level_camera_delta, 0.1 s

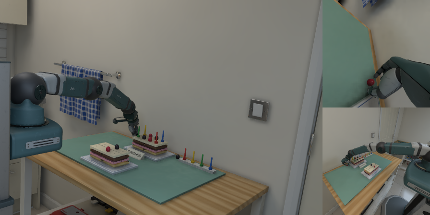R -87 537 1783, 31 95 0, 2 0 100, 17, tips 15 24 124, 15 70 125, 6 44 74. Base. Camera 572, 2 19 98, 100 -10 0

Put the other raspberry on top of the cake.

R500507500500500500499t500500500i500500500m500500500 B500500500
